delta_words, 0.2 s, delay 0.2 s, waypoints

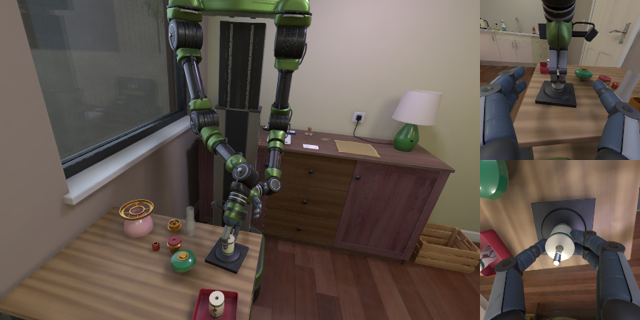R -4 589 630, -11 99 -7, 34 10 93, 32, tips 0 -25 145, 12 23 146, -12 24 147. L 38 545 751, -32 0 -95, -95 0 32, 105, tips 0 62 146, 12 -61 147, -12 -61 147. Base. Camera 1420, 2 41 91, 100 -6 0

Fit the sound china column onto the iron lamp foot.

R up 1 tipaway 0 close 2t500499500i500501500m500501500 L left 1 tipaway 0 open 1t500500500i500500500m500500500 B500500500
